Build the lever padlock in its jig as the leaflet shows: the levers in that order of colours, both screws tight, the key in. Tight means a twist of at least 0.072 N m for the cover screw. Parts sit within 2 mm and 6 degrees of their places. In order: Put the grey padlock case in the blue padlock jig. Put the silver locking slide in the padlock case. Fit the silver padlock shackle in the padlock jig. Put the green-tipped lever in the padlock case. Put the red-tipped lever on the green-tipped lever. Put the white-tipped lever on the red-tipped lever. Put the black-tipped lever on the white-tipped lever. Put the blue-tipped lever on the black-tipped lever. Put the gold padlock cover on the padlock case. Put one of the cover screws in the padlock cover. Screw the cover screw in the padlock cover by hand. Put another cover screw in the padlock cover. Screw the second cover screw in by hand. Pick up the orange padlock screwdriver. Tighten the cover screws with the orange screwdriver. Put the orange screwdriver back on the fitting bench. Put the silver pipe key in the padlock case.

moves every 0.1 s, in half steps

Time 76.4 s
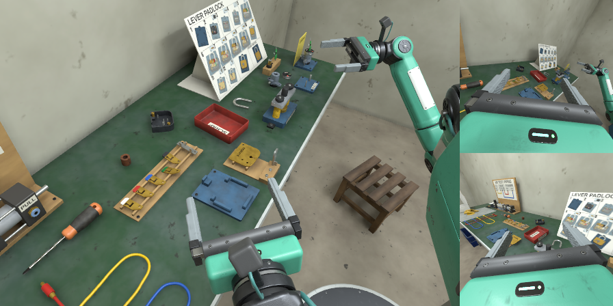C545 R582604466401506486485487598110e678658414 L507588321478506597596486523110e553664234

R502498498 L502498498
R490500497500500498500
R471504493501500492500
R443508489503500486500
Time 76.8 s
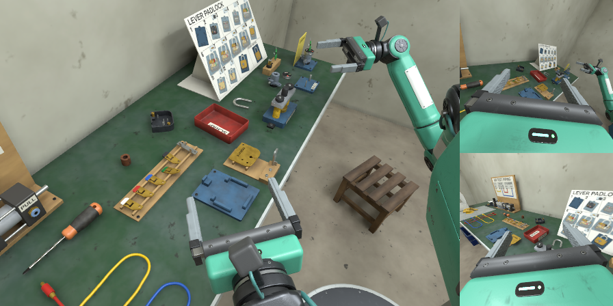C545 R578605466402510486484488598110e678657416 L507587321478506597596486523110e553664234

R418514487502500480500
R402518487502500478500
R398522485502500476497
R398522485504500474500
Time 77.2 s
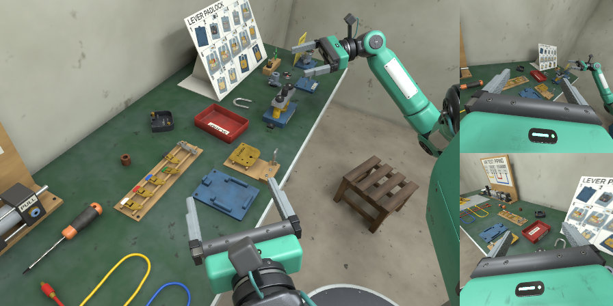C545 R557610463405526485482489598107e676649430 L507588321478506597596486523110e553664234

R398522485504500474500
R398524485502500476500
R398526487502500476495
R398528485502500474500
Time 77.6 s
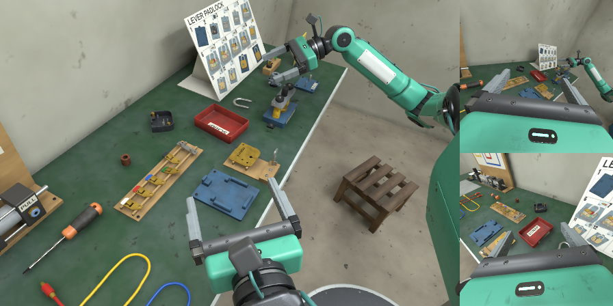C545 R535615461411544485479491597102e667635448 L507588321478506597596486523110e553664234

R400528485504502474500
R411526488504502478500
R427522491502500482500e442394564
R437518492501500484500e443398552
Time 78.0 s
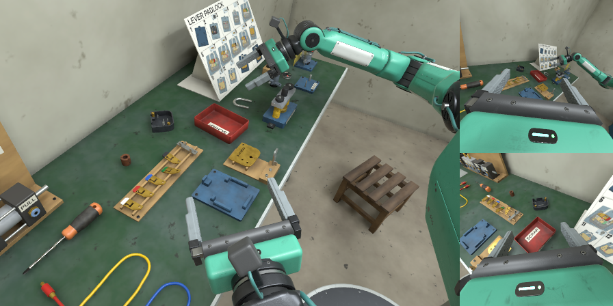C545 R517621458419557486478493597102e653614464 L507588321478506597596486523110e553664234

R447516495501502486496e441426536
R454514498503502488500e439478518
R457514496501500490500e434532500
R455514494501500490500e425562489
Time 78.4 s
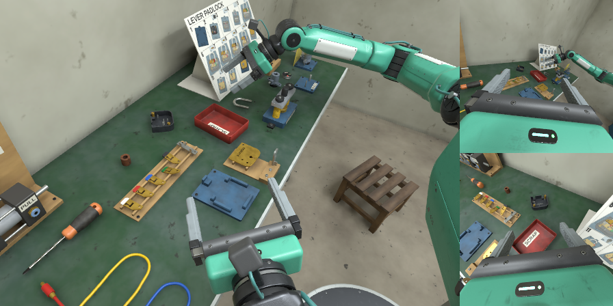C545 R507625457425564487478494597098e641608468 L507588321478506597596486523110e552664234

R451516492501500488500e414568482
R435522490503500484500e391562476
R414530486502500480500e367550470
R404534485502500476500e358532467
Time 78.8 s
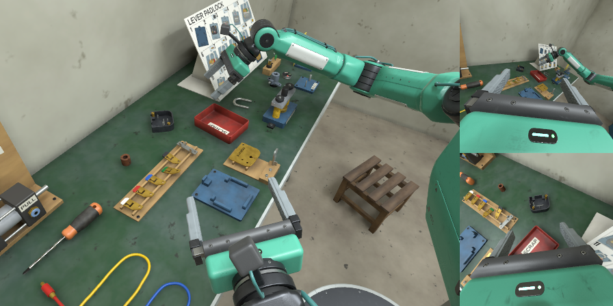C545 R491631455434574487477496597098e620620463 L507587321478506597596486523110e553664234

R402536487504502476500
R407536489504502478500
R408538486504500478500
R411538488504500478500
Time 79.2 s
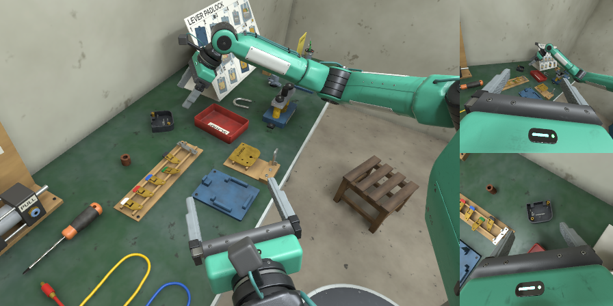C545 R471640453448584489476498597098e592622454 L507588321478506597596486523110e552664234

R415536490502502478500
R433530492503502484500
R453522494503502488500
R474512498 L504498498
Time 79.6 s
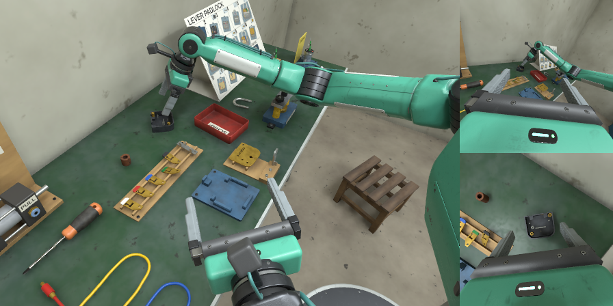C545 R458646451458590490477500597098e572618444 L507588321478506597596486523110e552664234

R488506499502500498500
R496502498
R500498498500500500500
hold
R502498500
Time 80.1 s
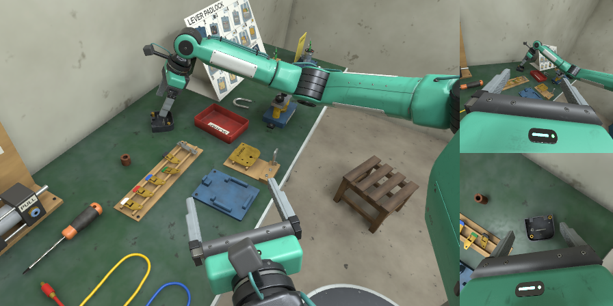C545 R457647451459591490477500597098e569617442 L507588321478506597596486523110e553664234

hold
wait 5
R504494498
hold
hold
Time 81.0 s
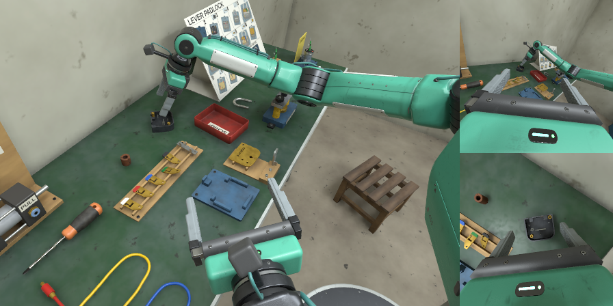C545 R457646451459591490477500597098e570617442 L507588321478506597596486523110e552664234

hold
R500518500
R498540502
R496552502e495510490
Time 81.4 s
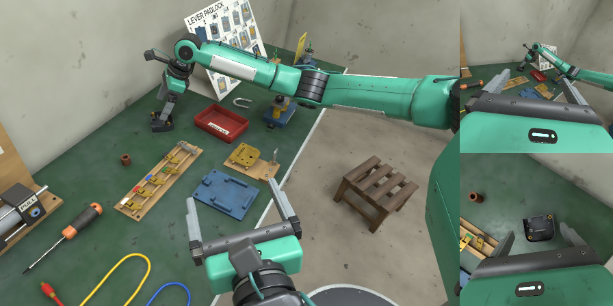C545 R456652451459591490477500597098e570618442 L507588321478506597596486523110e552664234

R498546502500502500500
R500542500
R500534498
R502524498
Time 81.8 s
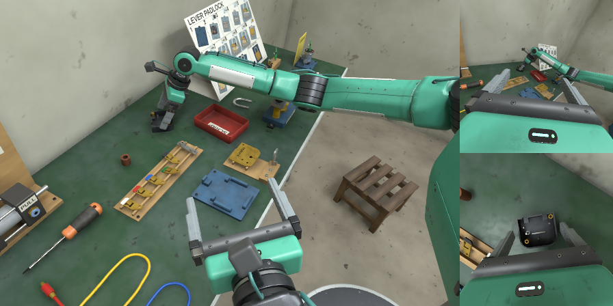C545 R456661452459591490478500597098e570621440 L507588321478506597596486523110e553664234

R502514498
hold
hold
R502498498500500500460
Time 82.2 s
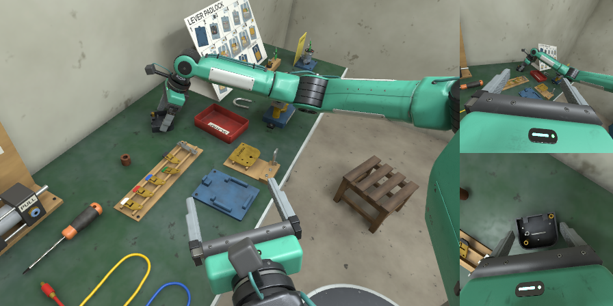C545 R456662452459591490478500597098e570622440 L507588321478506597596486523110e553664234

R502498500500500500460
R502498500500500500460
R502496498500500500460
R502496498500500500490
R502496498500500500490
R502496498500500500490
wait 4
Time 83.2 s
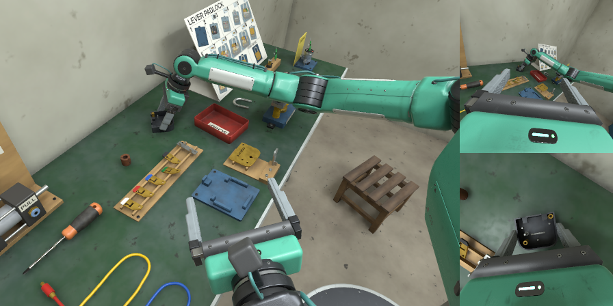C545 R456662452459591490478500597083e570622440 L507588321478506597596486523110e553664234

R502476498
R504452496502496500500
R509422489510482501500
R516408480518466504500
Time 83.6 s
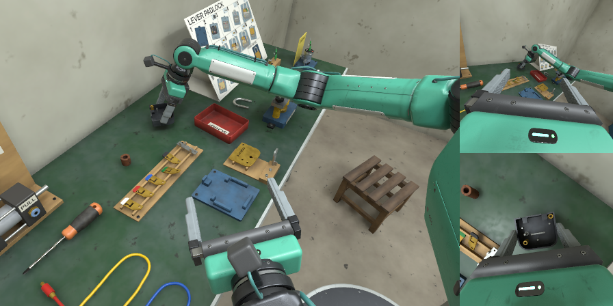C545 R457652450459591491469495595083e570619441 L506588321478506597596486523110e553664234

R523422472527448506500
R529452465530436503500e518484522
R529472461534430503500e520486522
R529478463534430503500
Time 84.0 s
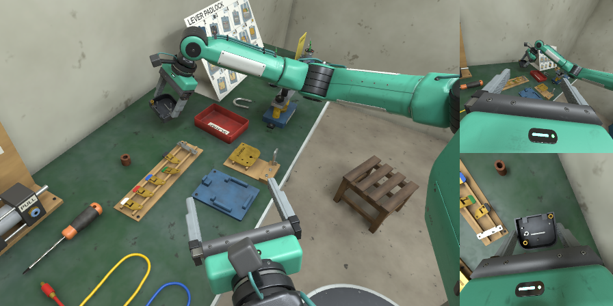C545 R462643444460591494432474568083e574616447 L507588321478506597596486523110e553664234

R531482461534430503500
R531484461534430503500
R531486463534430503500
R529488463534430501500
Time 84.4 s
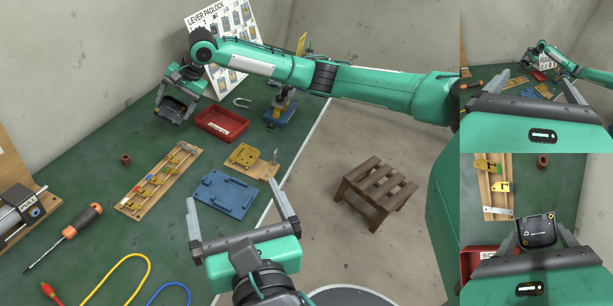C545 R468640436460591497410461518083e579615451 L507588321478506597596486523110e553664234

R529488463534430501500
R529490461534430501500e513484515
R531490463534430499500
R531490463534430499500
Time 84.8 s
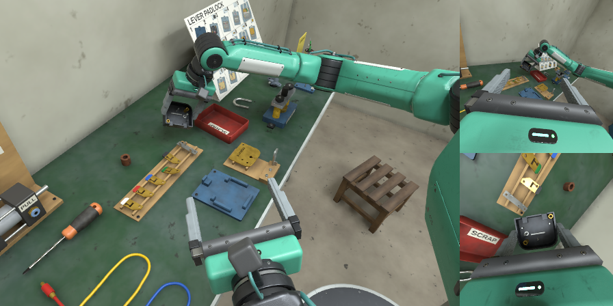C545 R474639429460592500415463462083e582612454 L507588321478506597596486523110e553664234

R531492463534430499500
R529494461534430499500
R529496461534432497500
R531496463536430497500
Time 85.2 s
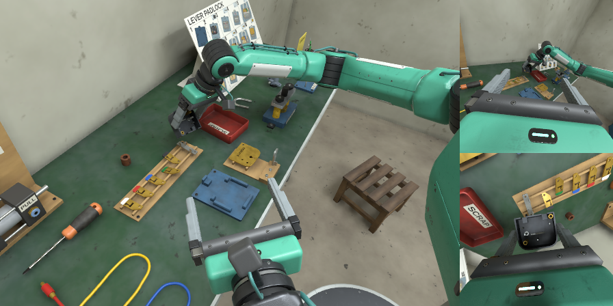C545 R480639421460592503446479419083e585610456 L507588321478506597596486523110e553664234

R529496463534430497500e503482508
R529494463534430495500e501482506
R529494463534430495500e498484504
R531496461534430495500e498484504
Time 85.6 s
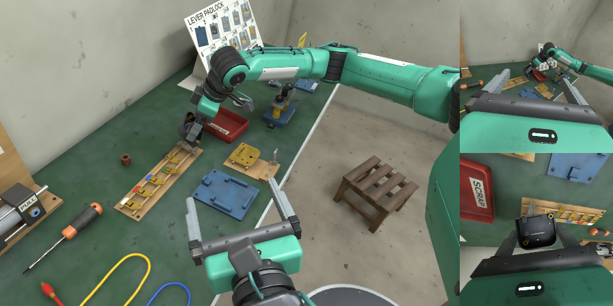C545 R486638414461592506493503400083e586606458 L507588321478506597596486523110e553664234

R531496461534430495500
R531496461533430493500
R529496463533430493500
R529498463535428491500
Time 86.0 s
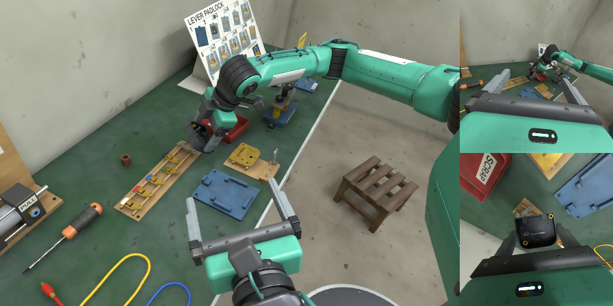C545 R492639407461592509542526413083e585603459 L507588321478506597596486523110e552664234

R529498463533430491500
R531500461533430491500
R531500461533430491500
R529500463533432491500e488482497
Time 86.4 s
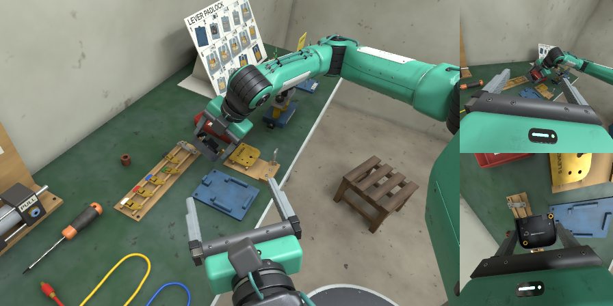C545 R498639399462592512580539454083e584601458 L507588321478506597596486523110e552664234

R529502463533432489500e486480497
R529502463533430489500
R531504463531430489500
R531506463531432487500
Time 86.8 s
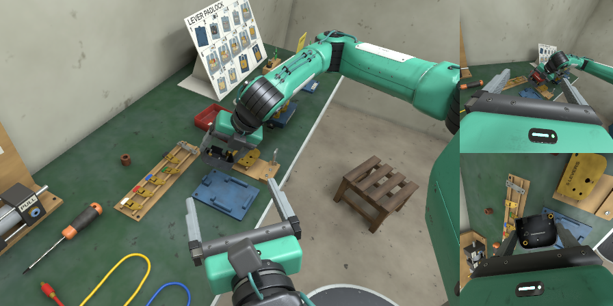C545 R504641392462591514592537509083e581597458 L507588321478506597596486523110e553664234

R531508463533432487500
R529508463533430487500
R529510463533430487500
R529512463533432485500
